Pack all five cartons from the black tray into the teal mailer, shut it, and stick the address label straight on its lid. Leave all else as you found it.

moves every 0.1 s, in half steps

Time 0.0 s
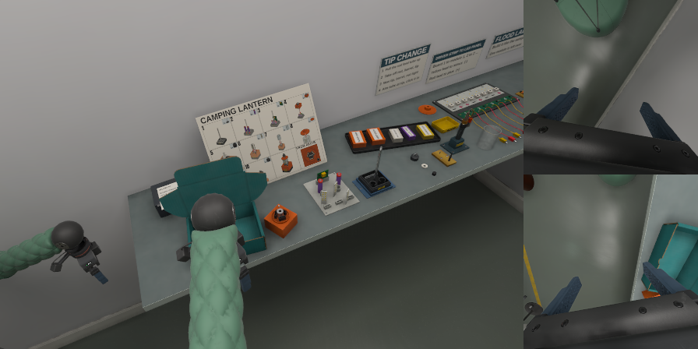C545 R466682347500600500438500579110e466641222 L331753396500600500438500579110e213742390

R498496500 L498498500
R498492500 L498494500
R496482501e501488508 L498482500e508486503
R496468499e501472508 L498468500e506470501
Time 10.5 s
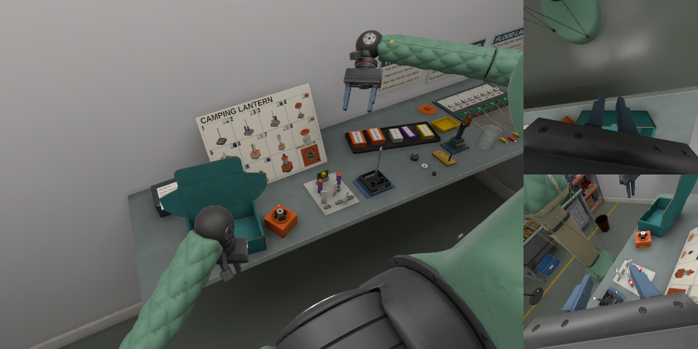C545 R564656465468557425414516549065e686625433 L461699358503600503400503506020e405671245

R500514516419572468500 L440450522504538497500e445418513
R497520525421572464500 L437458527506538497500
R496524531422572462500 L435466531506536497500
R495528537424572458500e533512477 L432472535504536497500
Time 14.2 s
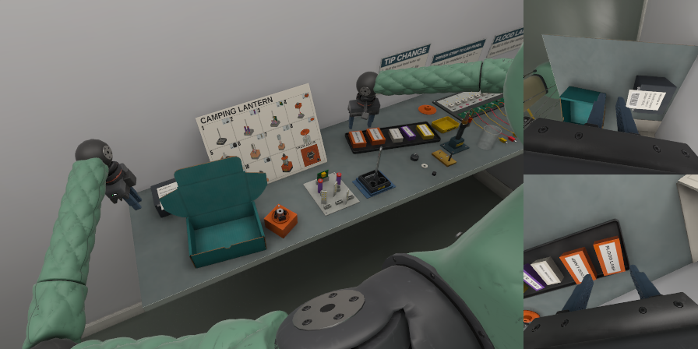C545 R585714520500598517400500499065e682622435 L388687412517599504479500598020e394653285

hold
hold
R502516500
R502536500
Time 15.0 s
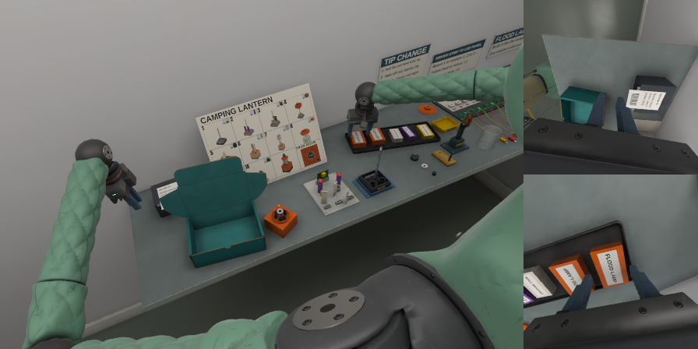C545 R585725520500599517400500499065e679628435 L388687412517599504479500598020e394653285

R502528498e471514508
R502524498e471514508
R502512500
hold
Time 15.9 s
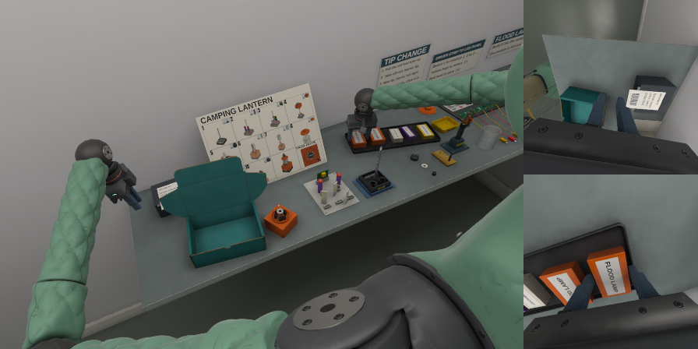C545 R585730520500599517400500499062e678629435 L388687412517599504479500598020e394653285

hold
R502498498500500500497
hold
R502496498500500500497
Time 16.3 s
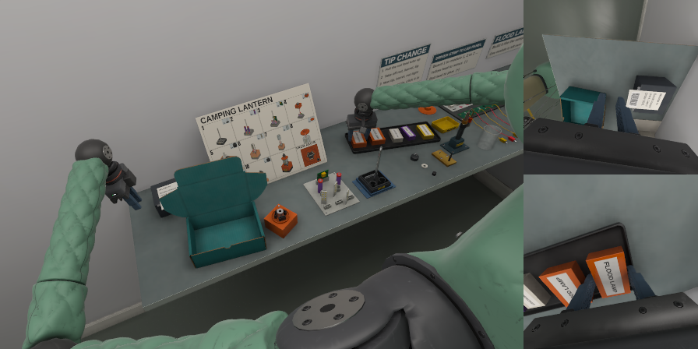C545 R585730520500599517400500499056e678629435 L387687412517599504479500598020e394653285

hold
R502498500500500500497
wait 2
R502492498
R501472496
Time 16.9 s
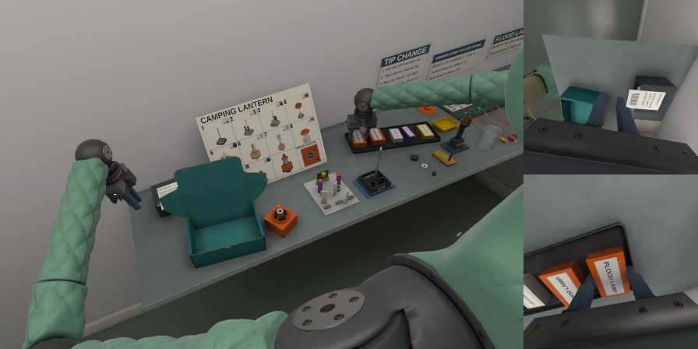C545 R585730520500599517400500499054e678629435 L387687412517599504479500598020e394653285

R499442494
R497406490
R492382483e507456507
R477378467500498500500e501454510
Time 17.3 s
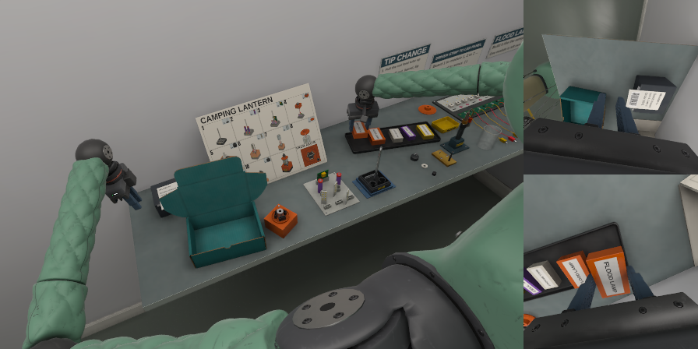C545 R584713518500599517400500499054e682622435 L388687412517599504479500598020e394653285

R462392444500496500500e497466508
R443426421500496500500e487482510
R431458404500496500500e477496511
R421482393500494500500e466506515
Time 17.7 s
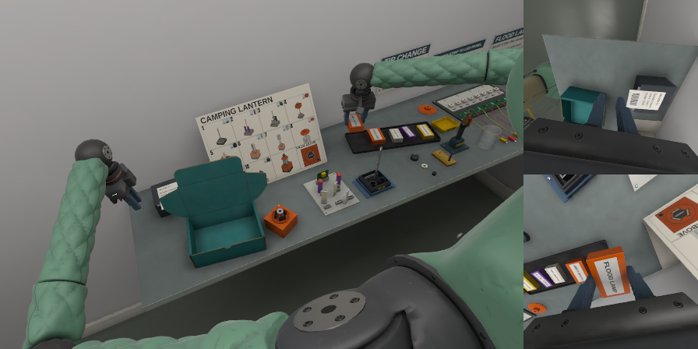C545 R573697503499598518400500496054e684616436 L388687412517599504479500598020e394654285

R423494391500492500500e460512515
R423500389498494500500e450514519
R422500387498494500500e446516519
R423498389500494500500e442516520
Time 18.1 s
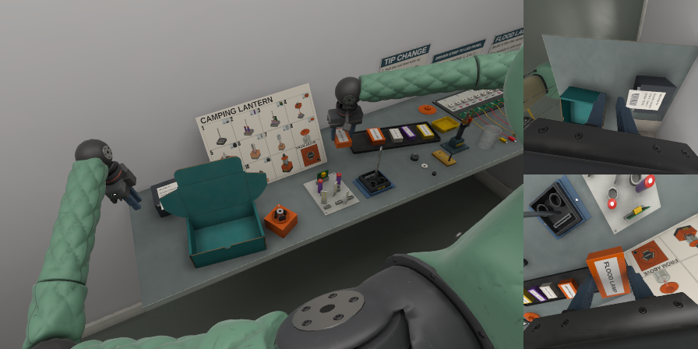C545 R556696481499598518400501492054e677617438 L387687412517598504479500598020e394654285

R421498389500494500500e434518521
R423498391498494500500
R423498389498492500500
R423496389500492500500e420522519
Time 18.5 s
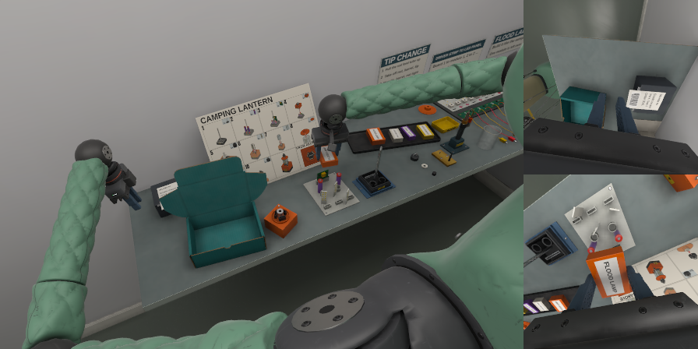C545 R539697458498598517401501487054e665621442 L387687412517598504479500598020e394654285

R423496389500494502500e414520518
R425498391500494500500e411520516
R425500393500494500500e405524513
R417498394498494500500e394526510
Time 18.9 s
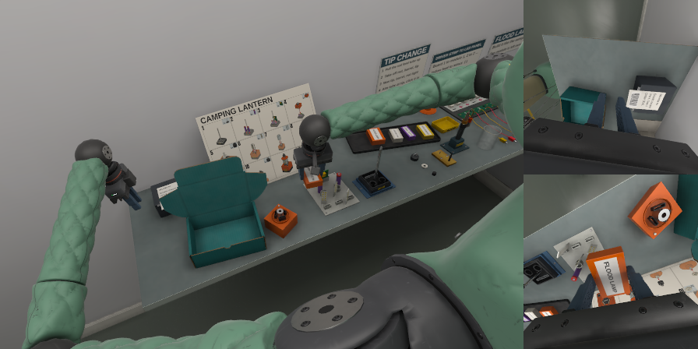C545 R522697435498598518402501482054e648624445 L387687412517599504479500598020e394653285

R413498405498494500500e386528505
R398500417e373526501
R390502432500498502500e366526494
R378504450500498502500e361520488
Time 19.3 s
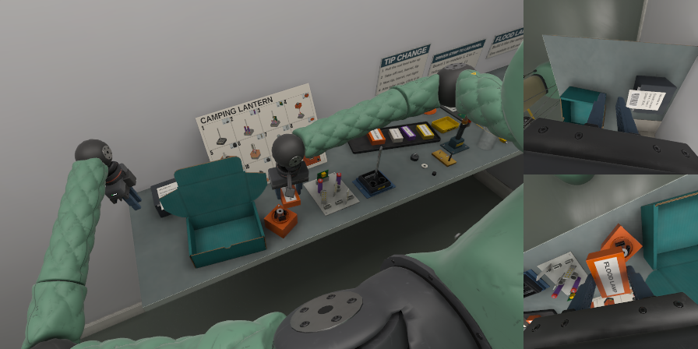C545 R501697418497598517402501479054e623629445 L387687412517599504479500598020e394653285

R374506464e360518482
R374504478e366514475
R372504481e365514468
R373502483e368512461
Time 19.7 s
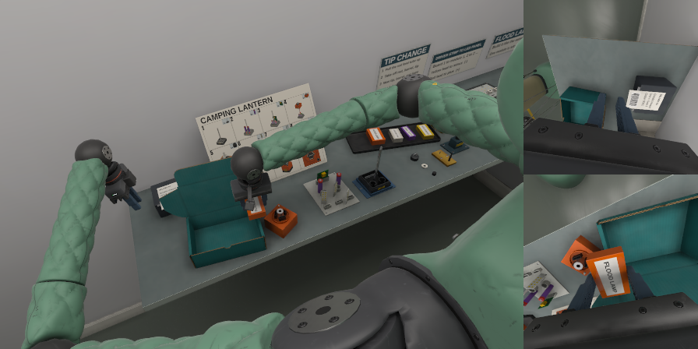C545 R474699412497599517402501479054e595632441 L387687412517598504479500598020e394653285

R375504482e371512455
R377506484e374508450
R381512486
R402522489
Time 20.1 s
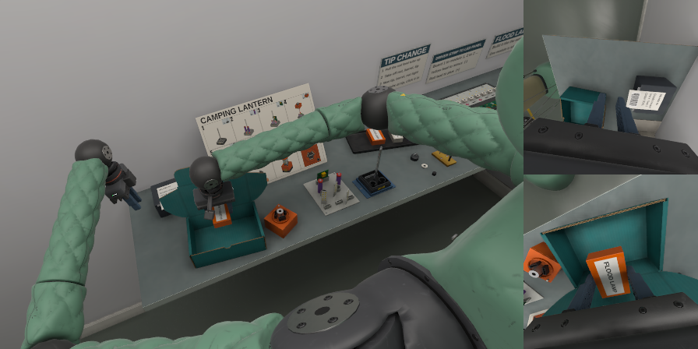C545 R447702408497599517402501479054e571633431 L387687412517599504479500598020e394654285

R427532494
R460534499
R482528502
R496514503
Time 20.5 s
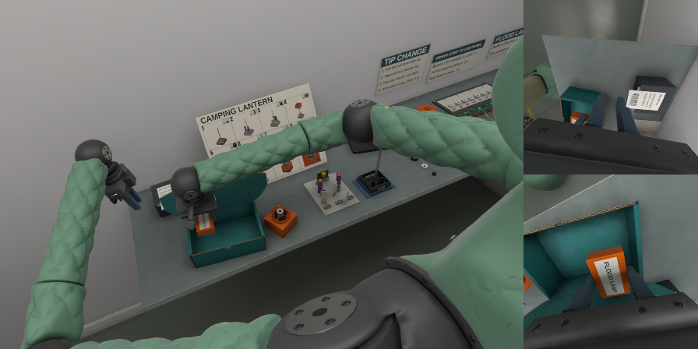C545 R435709407497599517402501479054e561637425 L387687412517598504479500598020e394654285

R502504500
hold
hold
R501520504e482508486
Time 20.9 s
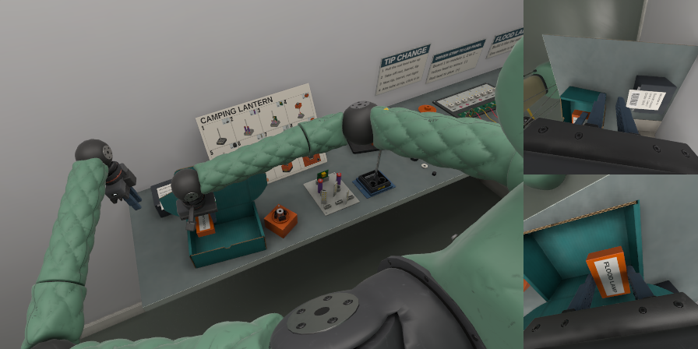C545 R435710407496598517402500479054e561637424 L388687412517599504479500598020e394654285

R497546508
R499564508
R501566506
R503556504
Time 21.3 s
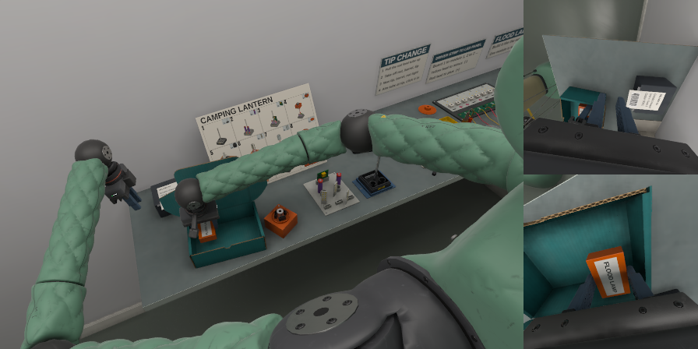C545 R434722409497599517402500479054e560643421 L387687412517598504479500598020e394653285

R502544500e481524476
R502530498
R504522497
R504510497
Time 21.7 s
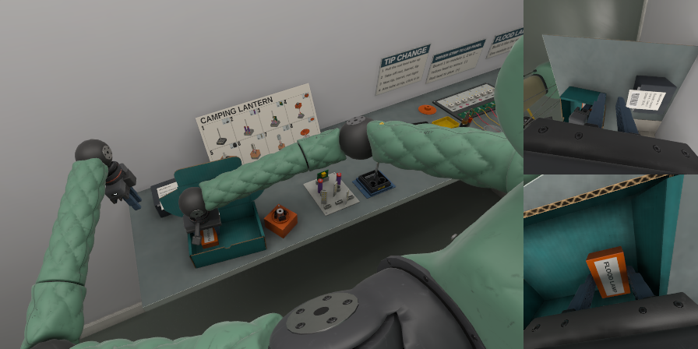C545 R434730409496598517402500479054e559646419 L387687412517598504479500598020e394653285

hold
hold
R504496499
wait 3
R502496498500500500507
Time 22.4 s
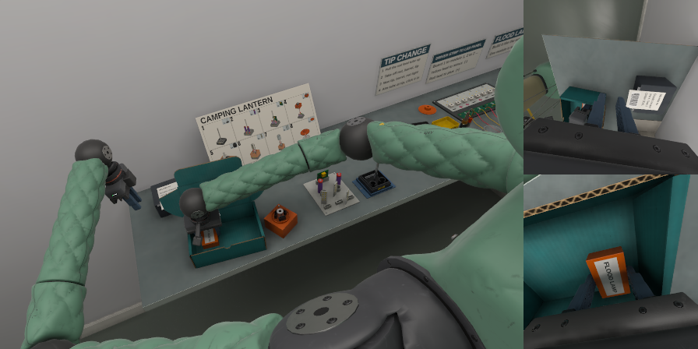C545 R434730409496598517402500479054e559647419 L387687412517598504479500598020e394653285

hold
hold
hold
hold
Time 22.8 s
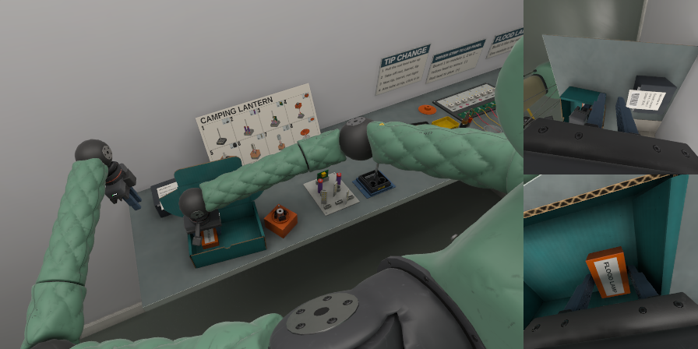C545 R434730409497598517402500479061e559647419 L387687412517598504479500598020e394653285

R504480499
R502454498
R503418494
R508392487e496454517
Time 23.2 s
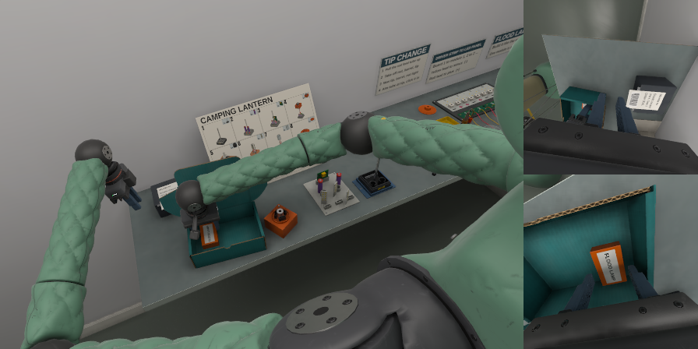C545 R434719408496598517402500479061e560643421 L387687412517598504479500598020e394653285

R541394489e520452532
R582418497e556466545
R616448511e592486552
R633472517e606496551
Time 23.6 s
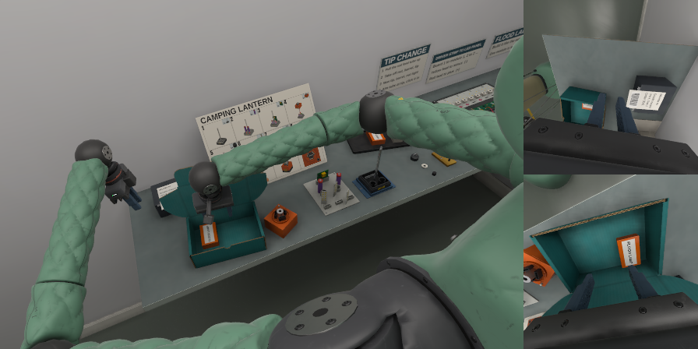C545 R452704409496598517402500479061e573635432 L388687412517598504479500598020e394653286

R638488520e611500544
R636492518e612500538
R634492519e613498531
R636492518e617496527
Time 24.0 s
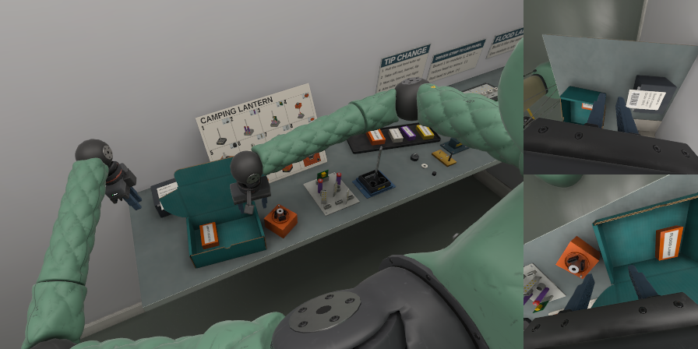C545 R479702413496598517402500479061e598633441 L387687412517598504479500598020e394653285

R638492524e626492524
R639492530e627492517
R631492543e627488511
R624494556500502498500e622486504
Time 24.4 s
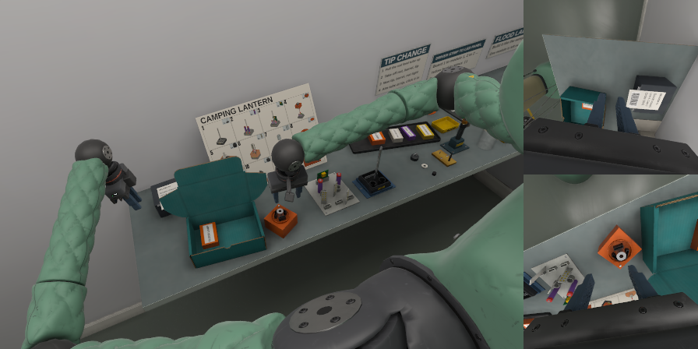C545 R506701421496598517402500479061e626631445 L388687412517598504479500598020e394653285

R614496572500504498500e615484499
R604498583500504500500e606482494
R599498594500504500500e602480491
R598498598500504500500e593478488
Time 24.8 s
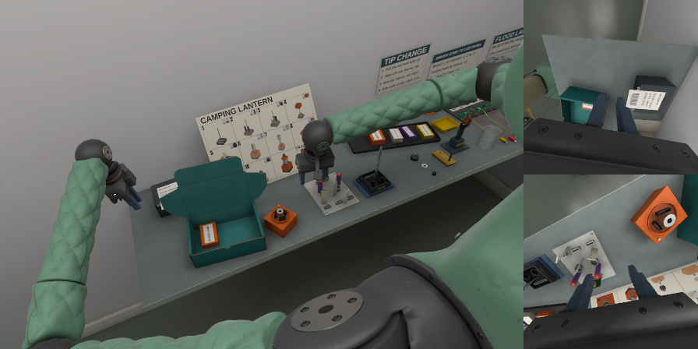C545 R528700439497598517402500481061e651626444 L387687412517598504479500598020e394653285

R594498597500506500500e583482485
R592496599e577482484
R594496599500506500500e570482483
R594496599
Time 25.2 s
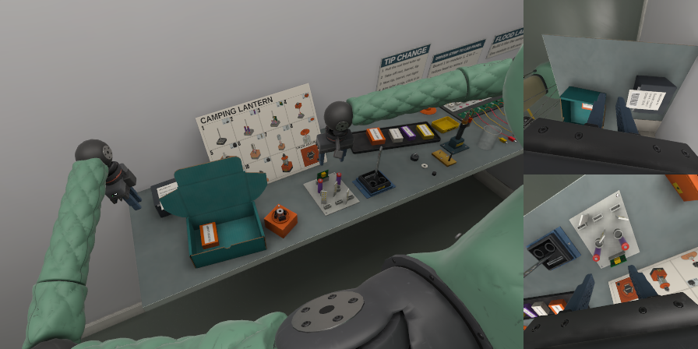C545 R547700460497598517401500485061e671621440 L387687412517598504479500598020e394654285

R594498599500506500500
R594498599e550488481
R594498597502504500500e546486482
R594496597502506500500e536486485
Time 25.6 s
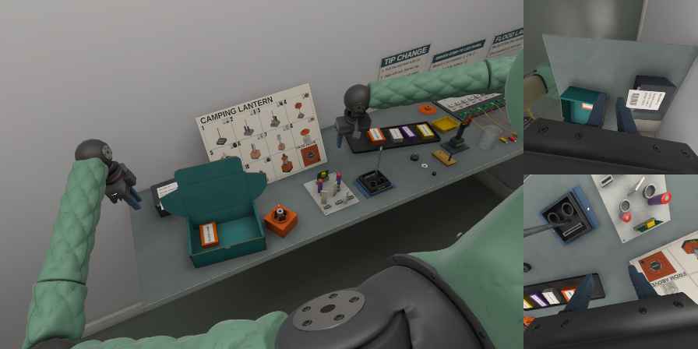C545 R566700480498598517401500488061e685618435 L387687412517598504479500598020e394653285

R594498599
R592496599500504500500
R594498600500506500500
R591500595e509500495
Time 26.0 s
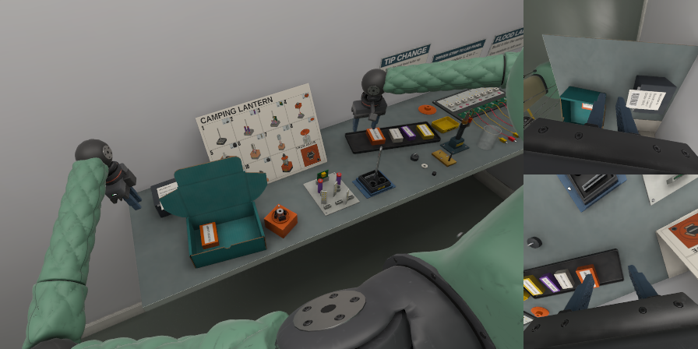C545 R585700501498599517400500492061e693616431 L388687412517599504479500598020e394653285

R589516591502504500500e500502500
R584536588502504500500e490512503
R566552570
R549556552
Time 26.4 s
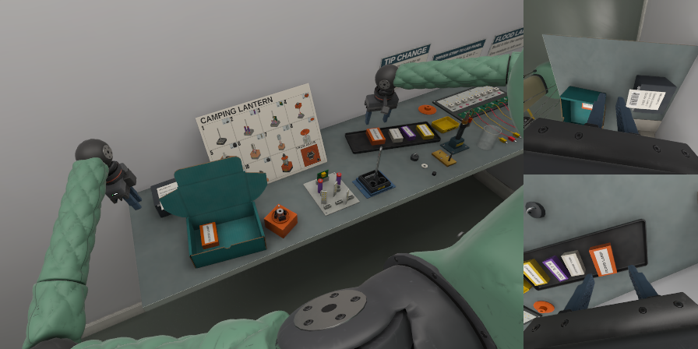C545 R600707517499599517400500494061e695617430 L388687412517599504479500598020e394653285

R532550532
R521534519
R511518509
hold
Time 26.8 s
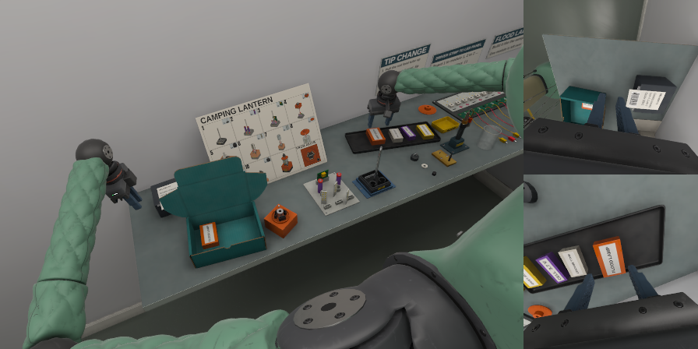C545 R605716523499598517400500494061e694620430 L388687412517599504479500598020e394653285

hold
hold
R500498498
hold
R497498496
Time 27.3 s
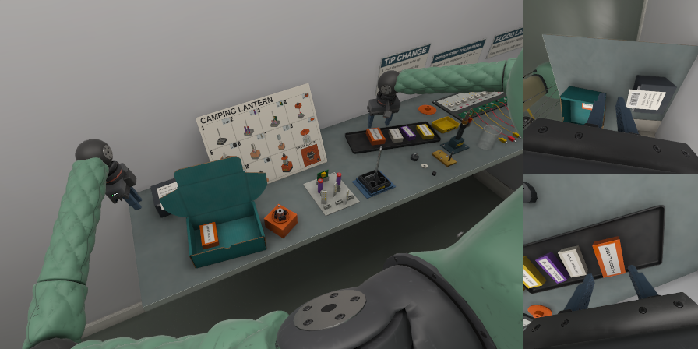C545 R605716523499598518400500494061e694621430 L388687412517599504479500598020e394653285

hold
hold
hold
R500512498500502500504
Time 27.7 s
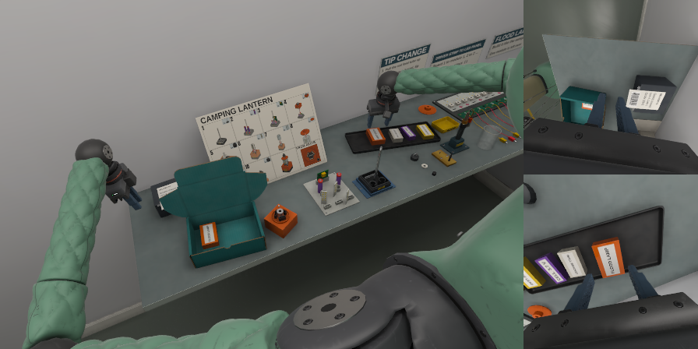C545 R604716522499598518400500494061e694621430 L388687412517599504479500598020e394653285

R500528498
R500538498
R502536498e471516512
R499536496e469518512
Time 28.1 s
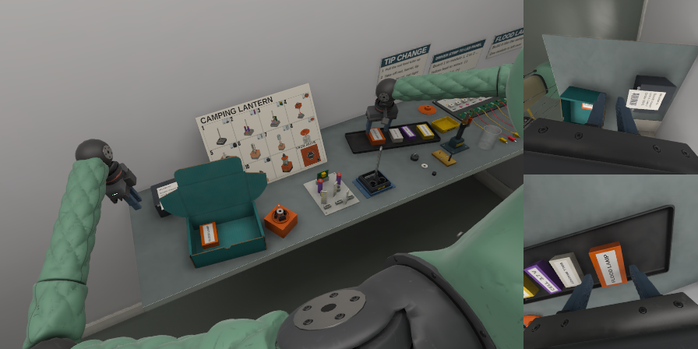C545 R604724522499598517400500495065e691623430 L388687412517599504479500598020e394653285

R500534498
R501536496
R502528498
R502516498
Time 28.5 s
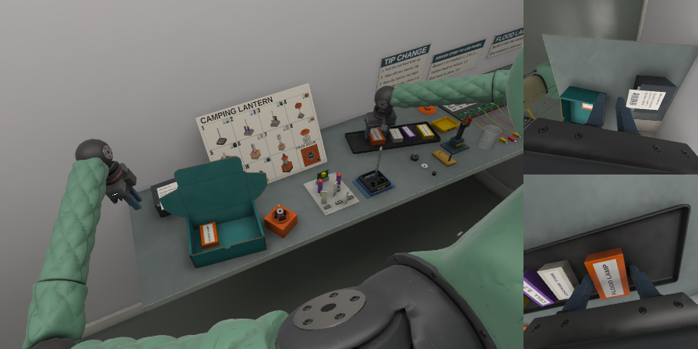C545 R604731522499598517400500495065e689627431 L388687412517599504479500598020e394653285

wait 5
R502496498
hold
hold
R502496498500500500497
hold
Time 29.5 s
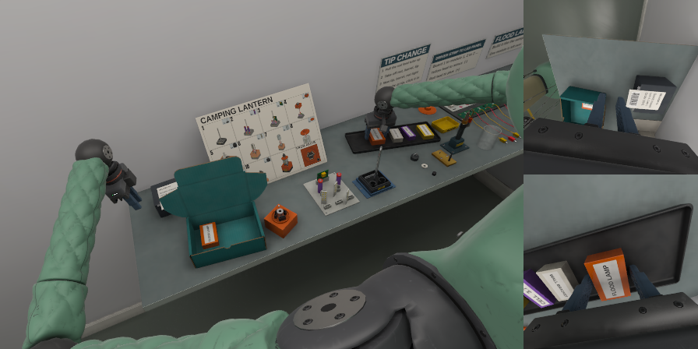C545 R604732522499598517400500495065e689627430 L388687412517599504479500598020e394653285

hold
R502496498500500500497
hold
R502496500500500500497
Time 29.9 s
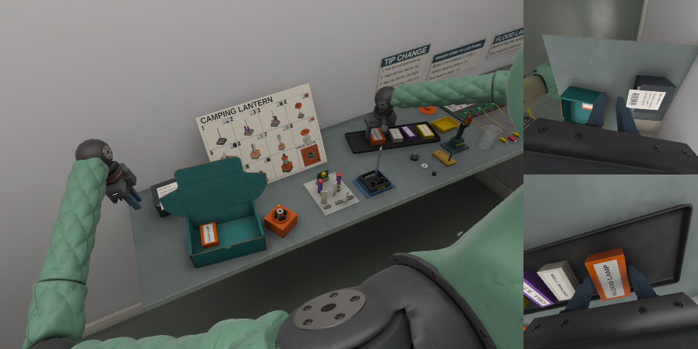C545 R604731522499598517400500495059e689627430 L388687412517599504479500598020e394653285

hold
R502498498500500500497
hold
R502498498500500500497
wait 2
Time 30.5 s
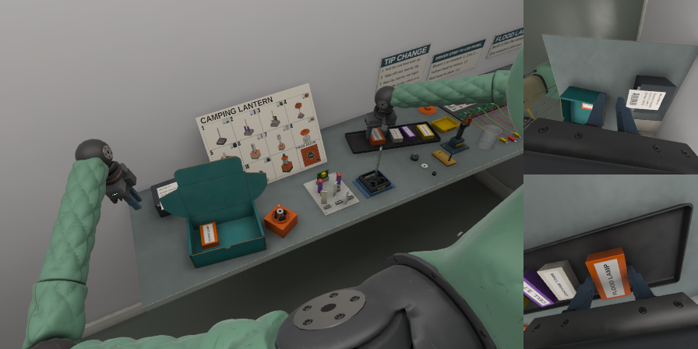C545 R604731522499598517400500495054e689627430 L388687412517599504479500598020e394653285

R499484496
R497460494
R495424495
R495392491e509458505
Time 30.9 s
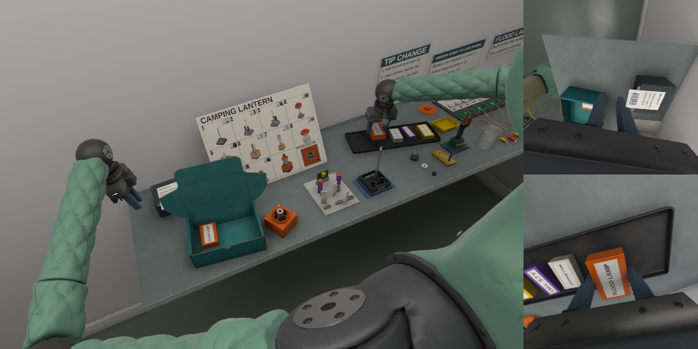C545 R603721522499598517400500495054e691624430 L388687412517599504479500598020e394653285

R483378478e507454507
R466380460500498500500e505458505
R445406437
R427438419500496500500
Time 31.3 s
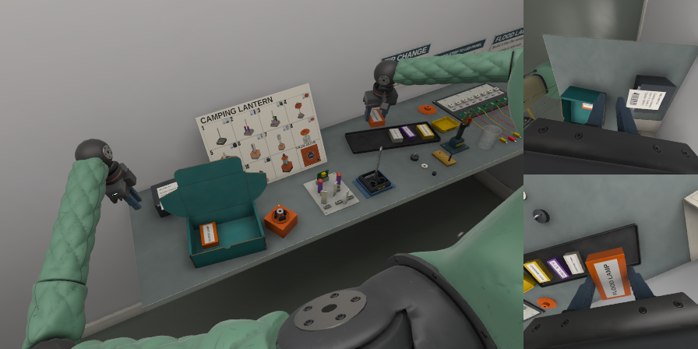C545 R595700512499598518400500494054e696614429 L388687412517599504479500598020e394653285

R415470406
R410488401500496500500e460508521
R410496399498494500500e455506524
R410498399498494500500e449512525
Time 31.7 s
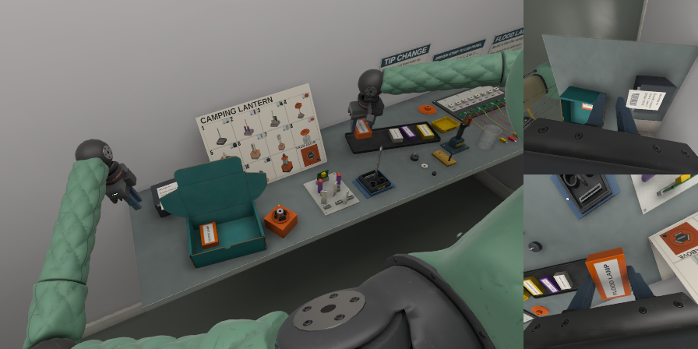C545 R576697492499598517400500490054e692614432 L388687412517599503479500598020e394654285

R412498399500496500500e445516525
R412498399500496500500e439520526
R412496399498494500500e435522527
R412498401e427520528
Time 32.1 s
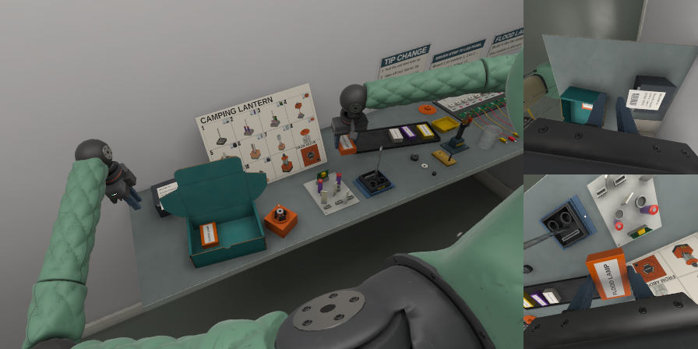C545 R557697471498599517401500487054e682617436 L387687412517599504479500598020e394653285

R412498401500496500500e421520529
R410498399500494500500e415522527
R412498399e411522526
R412496399500496502500e406524523
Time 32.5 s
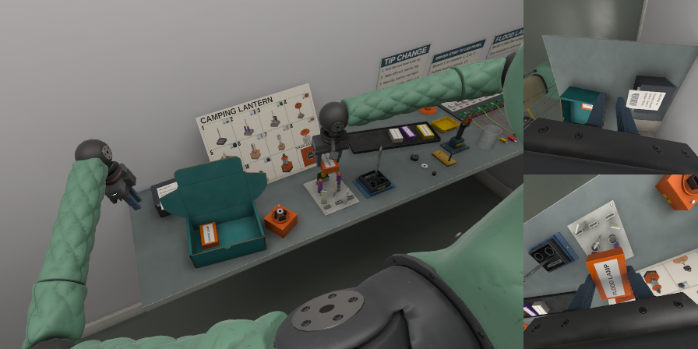C545 R538698450498598517401501484054e667621441 L387687412517598504479500598020e394653285

R414496400500496502500e402528519
R414496402500494500500e397526518
R413498405e389524515
R407500405498496500500e380526510
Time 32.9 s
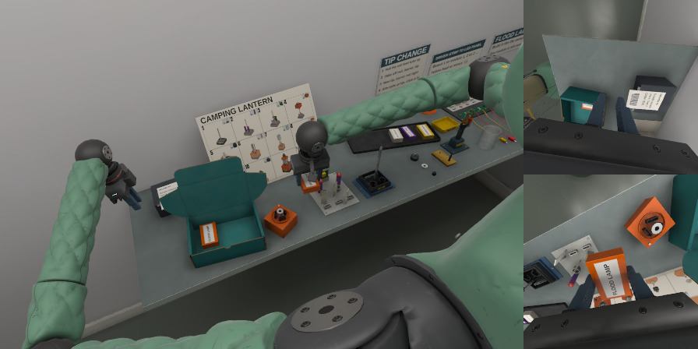C545 R519698430497598517402501481054e646625445 L387687412517599504479500598020e394654285

R398502417498496502500e375526504
R390504432e367526498
R382504449500498500500e364524492
R376506464500498500500e361522484
